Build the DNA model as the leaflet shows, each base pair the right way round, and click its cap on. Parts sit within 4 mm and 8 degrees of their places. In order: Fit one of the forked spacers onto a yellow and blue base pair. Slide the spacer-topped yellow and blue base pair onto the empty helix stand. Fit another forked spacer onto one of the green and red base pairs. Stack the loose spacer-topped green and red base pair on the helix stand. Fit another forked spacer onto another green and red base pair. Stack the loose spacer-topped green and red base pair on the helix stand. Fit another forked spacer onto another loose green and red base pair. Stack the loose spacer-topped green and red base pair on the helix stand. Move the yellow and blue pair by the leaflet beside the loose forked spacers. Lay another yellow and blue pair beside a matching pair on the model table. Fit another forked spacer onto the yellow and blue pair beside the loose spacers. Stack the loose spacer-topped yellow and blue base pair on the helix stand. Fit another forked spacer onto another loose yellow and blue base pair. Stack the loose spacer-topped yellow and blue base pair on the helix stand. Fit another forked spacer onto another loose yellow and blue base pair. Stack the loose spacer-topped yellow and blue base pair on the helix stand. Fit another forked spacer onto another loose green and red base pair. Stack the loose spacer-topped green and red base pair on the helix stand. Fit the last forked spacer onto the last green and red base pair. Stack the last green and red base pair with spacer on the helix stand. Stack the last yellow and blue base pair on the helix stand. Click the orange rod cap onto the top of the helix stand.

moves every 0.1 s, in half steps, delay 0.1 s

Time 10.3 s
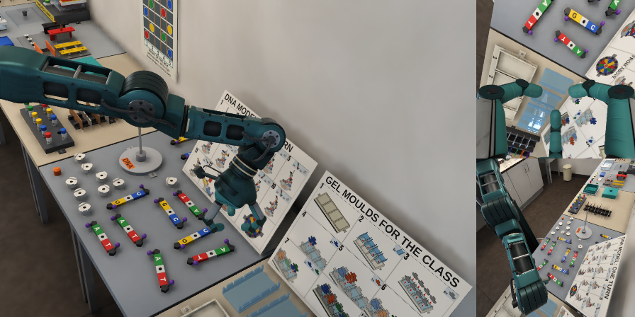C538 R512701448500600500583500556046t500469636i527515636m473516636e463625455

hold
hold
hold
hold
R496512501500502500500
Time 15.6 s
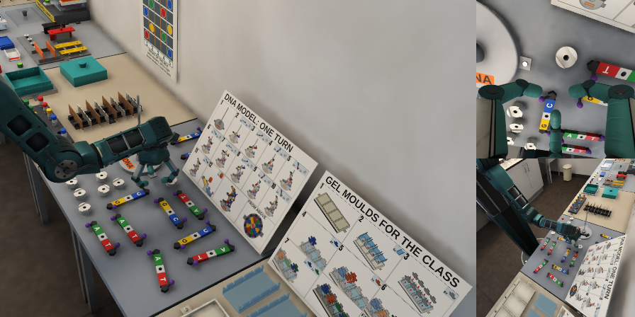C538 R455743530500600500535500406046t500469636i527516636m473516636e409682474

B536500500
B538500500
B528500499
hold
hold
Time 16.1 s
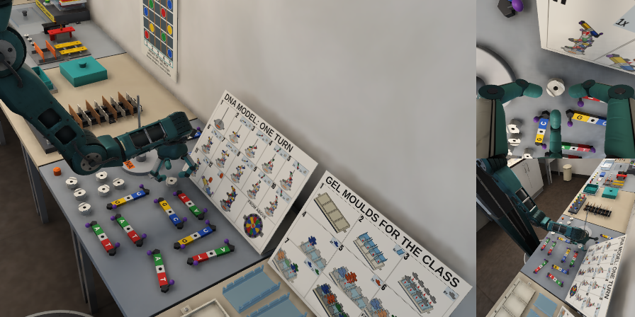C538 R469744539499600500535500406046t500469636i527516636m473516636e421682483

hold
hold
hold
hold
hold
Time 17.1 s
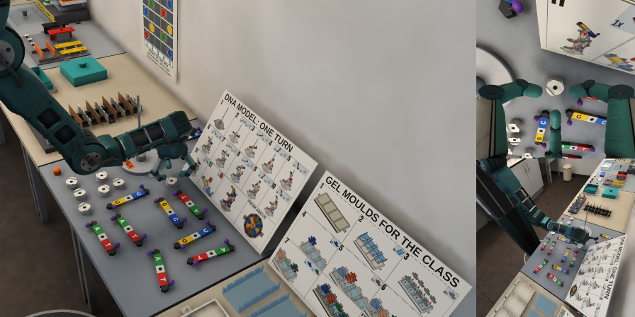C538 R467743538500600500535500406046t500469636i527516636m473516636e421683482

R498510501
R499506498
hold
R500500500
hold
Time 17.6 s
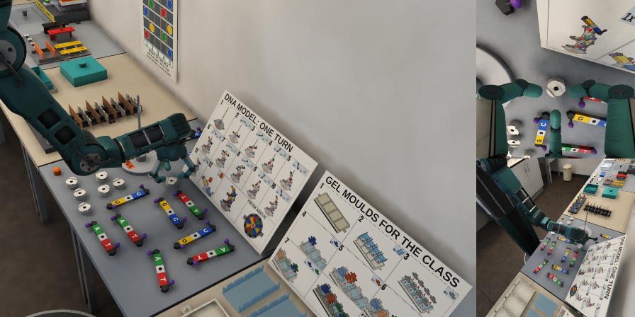C538 R467745538500600500535500406046t500469636i527516636m473516636e421683482

hold
hold
hold
R501510502
R505522503500498500500
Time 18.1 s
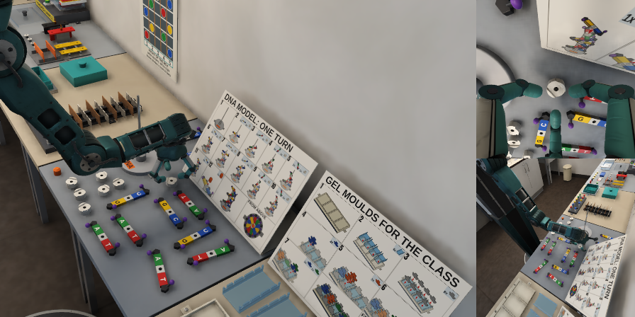C538 R467745538500600500535500406046t500469636i527516636m473516636e421683482

R505530503
R504532502t500502500i498499500m502499500
R500526500t500504500i496498500m504498500
R500518500
R500508500502500499500t500505500i496498500m504498500
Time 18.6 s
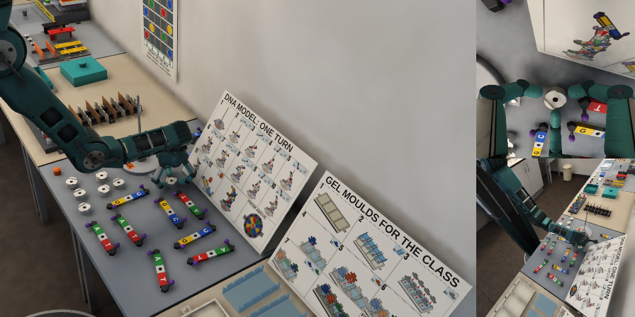C538 R468752539499600500536500407042t500470636i525515636m474515636e423682483

Rt500504500i496498500m504498500
Rt500504500i496498500m504498500
Rt500503500i496498500m504498500
Rt500499500i496498500m501499500
Rt500500499i498499499m502499499
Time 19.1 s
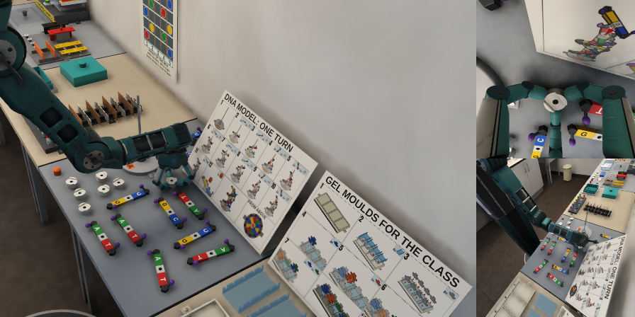C538 R468753539500600500536500407031t500476637i520512636m479512637e423682483

Rt500502498i496498497m504497497
Rt500503498
hold
R500492500
R500482500
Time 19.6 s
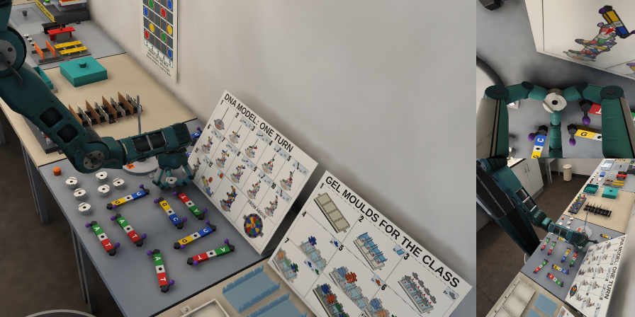C538 R468753539500600500536500407029t500476636i519511635m480511636e423682483

R500470500
R500464500
R499468498m503497498
R499478498m503497498
R500488500m503497498
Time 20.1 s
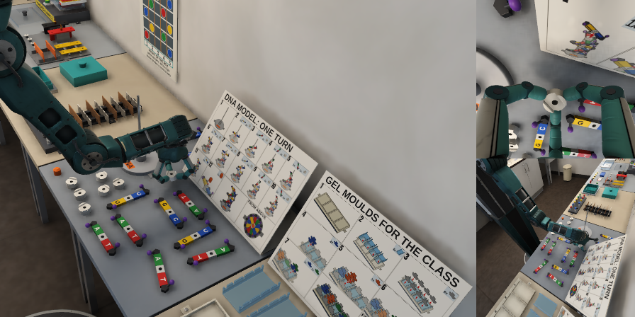C538 R468746539500600500536500407029t500476636i519511635m480511636e422682483

Rm503497498
Rm503497498
Rm503497498
R500498500
R500490500e500490500
R500476500m503497498e500476500
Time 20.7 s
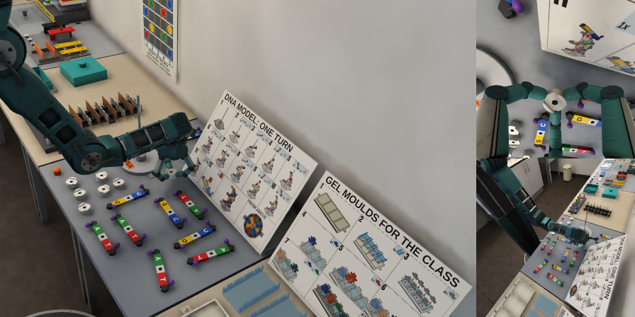C538 R468744539500600500536500407029t500476636i519511635m480511635e421682483

R500460500m503497498e500462500
R500448500m503497498e500458500
R500448500m503497498e500456500
R499454498m503497498e500458500
R499458498m503496498e500458500
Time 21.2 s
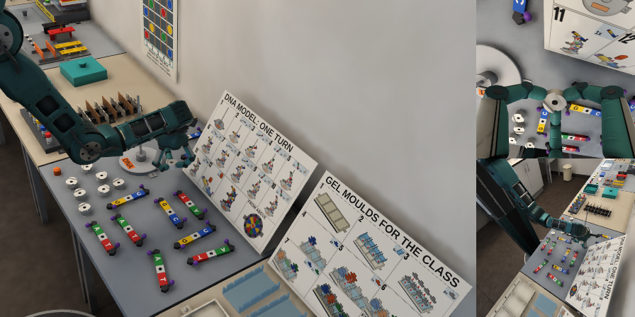C538 R468734539500600500536500407029t500476636i519511635m480511635e421674483

R500458500m503496498e500458500
R500464500m503496498e500458500
R500476500m503496498e501462502
R500492500i498498498m503496498
Ri498498498m503496498
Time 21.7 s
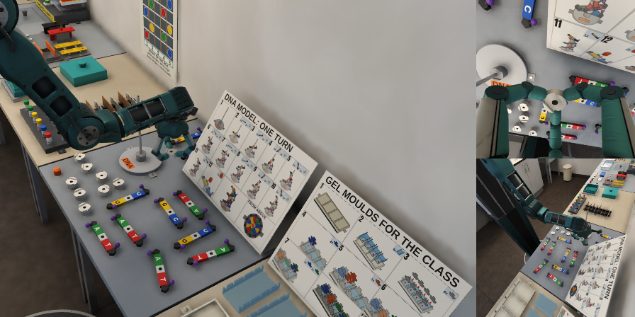C538 R468724539500600500536500407029t500476636i519511635m480511635e421663482

Ri498498499m503496498
Ri498497499m503496498
Ri498497499m503496498
R495502497i497497499m503496498
R489506493500502500500i497497498m503496498
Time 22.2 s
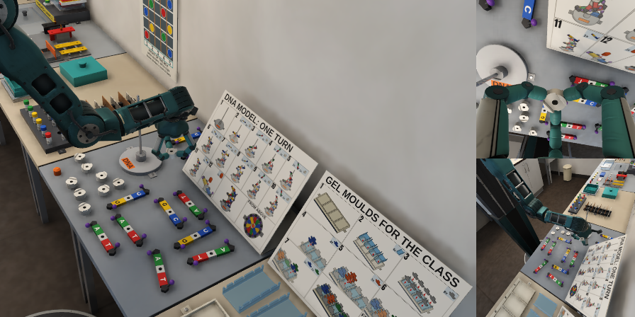C538 R468724539500600500536500407029t500476636i519511635m480511635e422662483

R476516484500506500500t500503499i497497498m503496498
R463526474500510500500i497497498m503496498
R445538462500514500500i497497498m503495498
R436546455500516500500i497497498m504495497
R426552449500518500500i497497498m504495497
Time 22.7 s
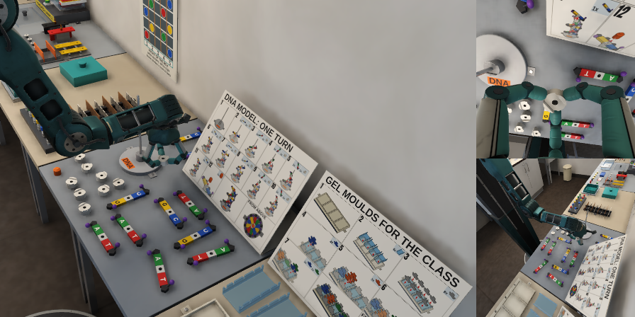C538 R460730534500600500530500405029t500476636i519511635m480511635e413666477

R426554449500518500500i497497498m503495497
R431550451500518500500i497497498m503495497
R440544456500516500500i497496498m503495498
R455534468499512498500t500503498i497496498m504495498
R469522479499508498500i497496498m504495498
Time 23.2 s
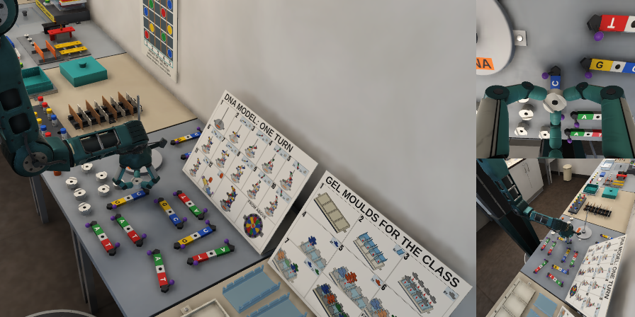C538 R443743521500600500515500401029t500476636i519511635m481511635e395671463

R484512490500504500500i497496498m504495497
Ri497496498m504495497
Ri496496498m504495497
Rt500504498i496496497m504495497
Ri496496497m504494497
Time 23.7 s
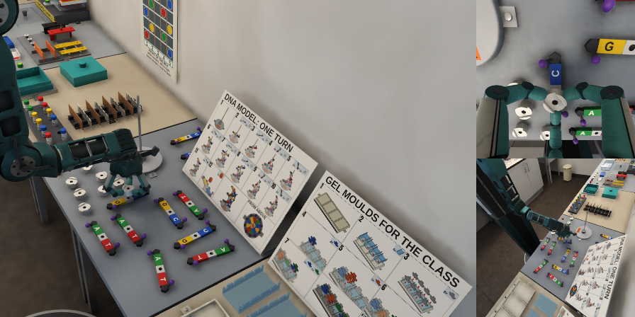C538 R438746518500600500511500401028t500476635i519511635m481511635e391671460

Ri497496497m504494497
Ri497496498m504494497
Ri497496498m504494497
Ri497496498m504494497
Ri497496498m504494497
Ri497496498m504494497
R499502498502502499500t500507497i492493495m508491494
R500508497504504499500t500511494i486489490m514488489
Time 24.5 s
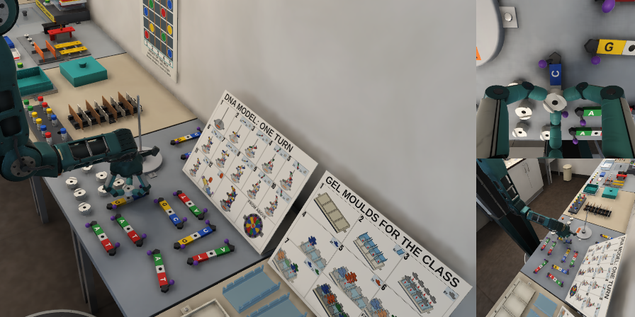C538 R438746518500600500511500401028t500477635i519511635m481511635e391671460

R499514496504504499500i486489490m514488489
R499520498t500511494i486489490m515488489
R497520500502500499500i486489489m515488488
R500516500i486489489m515488488
R500512500i486489489m515488488
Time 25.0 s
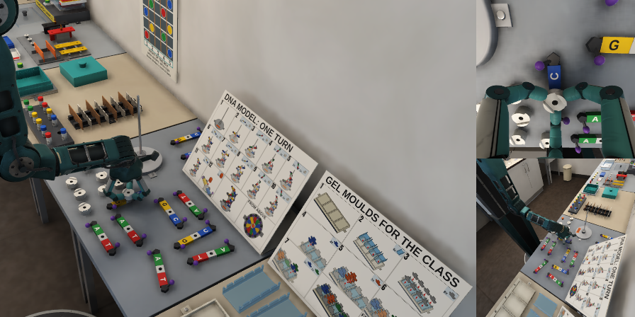C538 R438750518501600503509502400028t500477635i518511635m481511635e391671459

R501508502i486489489m515488488
R500504500t500506497i492494495m508493495
R500502500t500500499i499500500m501500500
Rt500499500i501500500m499500500
Rt500498500i502501500m499501500
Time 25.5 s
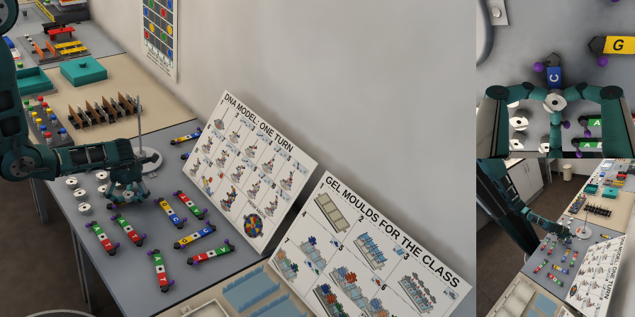C538 R438752518501600503509503400029t500476635i519511636m480511636e391671460

Rt500498500i502501500m498501500
Rt500497500i502501500m498501500
Rt500494500i506504500m494504500
hold
Rt500497501
Rt500499501i502501501
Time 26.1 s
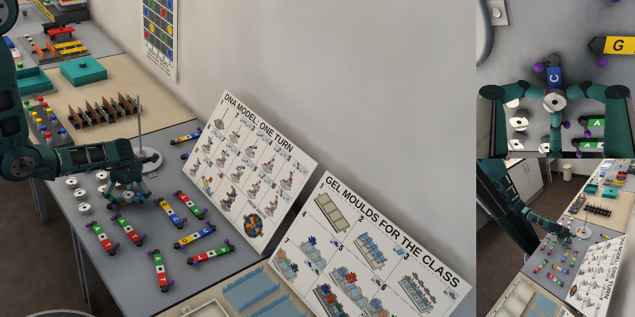C538 R438751518501600503509503400042t500470636i525514636m475515636e391671460

hold
hold
R500488500i501500500
R500478500t500501500i497499500m502499501
R500472500500496500500t500503500i497498500m504498501
R501472502498488501500t500504500
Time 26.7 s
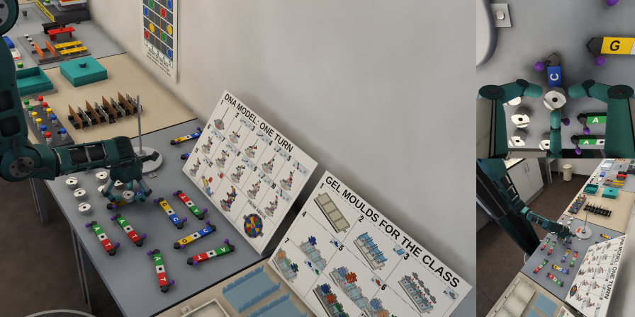C538 R438749518501600503509503400045t500469637i526515637m473516636e391671459

R507482505498474501500t500503499i498499499m502499499
R512492511500460500500t500502500i499499500m501499500
R514500514500448500500t500501500i497498499m503498499
R516500516498440501500i499500500m501500500
R517500514498436501500
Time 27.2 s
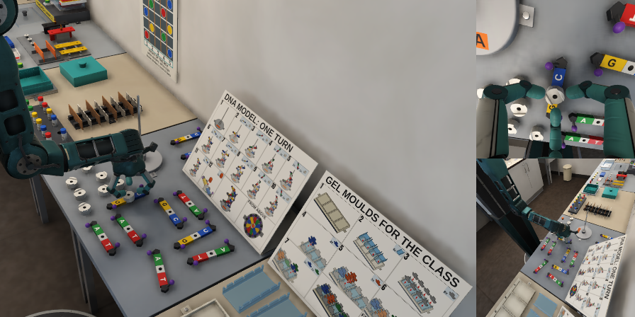C538 R440745520501600503535502406036t500473636i523513636m477513636e395671463

R517498514498436501500
R516498516497436500500
R517498517497436500500
R517500517499436498500
R518500516500436500500
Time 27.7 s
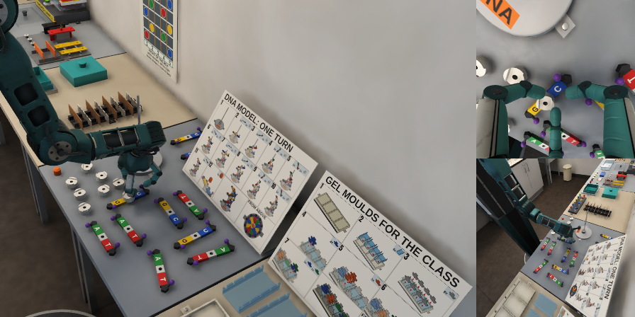C538 R444745523500600501581501441036t500473636i522513636m477513636e409668474

R516500516498438501500
R514498514497442500500
R512502511499454498500
R508506506500468500500
R504516505500484500500
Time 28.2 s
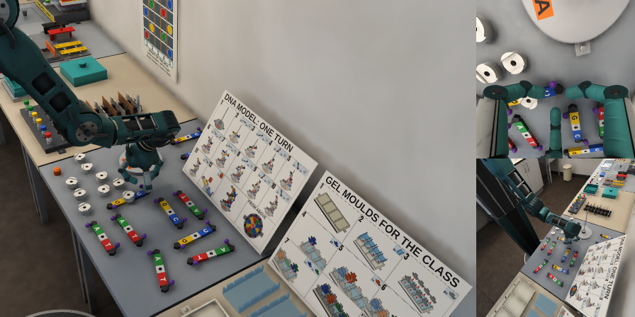C538 R448745527500600500599500489036t500473636i523513636m477513636e420662485

R501526502500494500500
R500532500
R501528502t500502500i498499500m502499500
R500522500t500504500i496498500m504498500
R499516498t500504500
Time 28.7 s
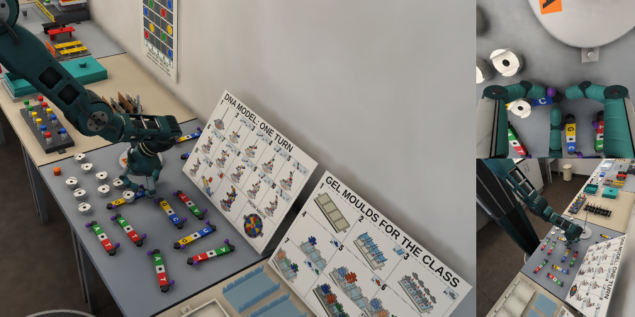C538 R449752528500600500600500496035t500474636i522513636m478513636e425658490

R502508499t500504500i496498500m504498500
Rt500503500i496498500m504498500
R500500500t500503500i496498500m504498500
Rt500498500i496498500m499500500
Ri496498501
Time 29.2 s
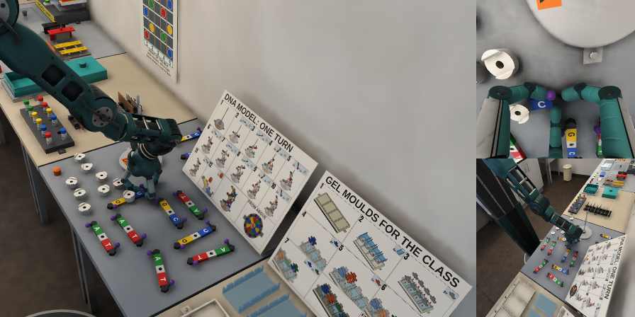C538 R449754528500600500600500496024t500479637i516510636m482510637e427657491

Ri496498500
Ri496497500
Ri495497500
Rt500503499i498499499m502499499
Rt500505498i498499497m504497497
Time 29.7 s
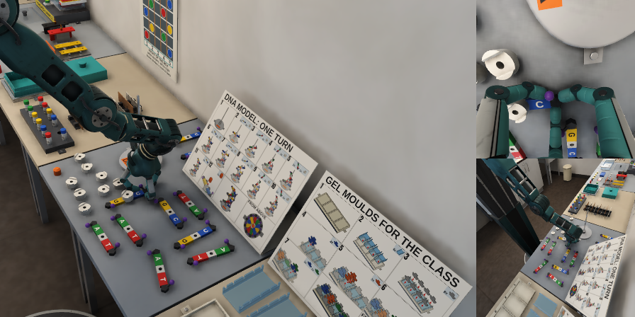C538 R449754528500600500600500496022t500476637i511506637m481511637e427657491

Rm504498498
Rm504498498
R502494499500498500500i497498498
R503486500
R502482499498496501500
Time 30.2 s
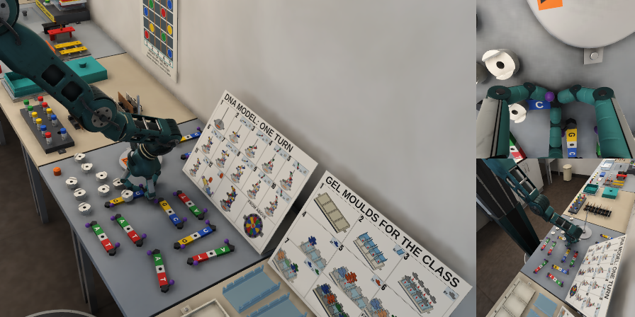C538 R449753528500600500600500497020t500479636i511506635m483510636e426657491

R502482499
R502490499498498501500
R500496500
hold
hold
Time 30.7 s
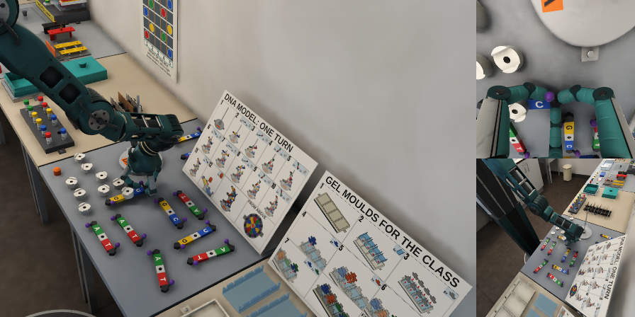C538 R449750527499600499600501499020t500478636i511506635m482510636e425658490

R500492500
R500482500
R500468500500502500500
R500458503500504500500
R499454506500512500500
